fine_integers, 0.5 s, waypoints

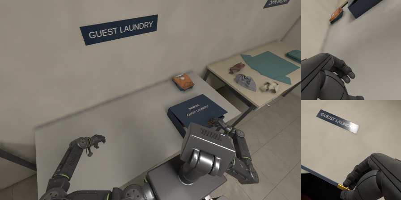R 284 -527 182, 69 40 -60, 66 0 75, 6, tips 12 26 105, 17 43 104, 4 47 106, -11 48 103, -23 45 91. L 496 297 163, 0 0 -100, -43 90 -1, 34, tips 13 -16 105, 18 -63 105, 3 -62 105, -11 -63 102, -23 -65 92. Base. Camera 29 197 1116, 55 -32 -77, -46 -89 5
28367,-52670,18232,16374,19739,11927,616,1191,2649,10487,1719,4332,10381,369,4717,10614,-1109,4820,10287,-2345,4485,9113,49592,29735,16289,-6881,30620,-82,3399,1267,-1592,10468,1756,-6275,10486,324,-6228,10519,-1059,-6293,10211,-2289,-6455,9180,0,0,0

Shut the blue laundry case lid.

27976,-52696,17156,16321,19724,12077,0,1616,3991,10072,1693,4218,10350,379,4412,10531,-1078,4415,10162,-2349,4474,9109,49564,29735,16275,-6882,30626,-105,3412,1298,-1612,10462,1754,-6279,10483,322,-6233,10516,-1043,-6238,10205,-2323,-6420,9127,2,6,-1
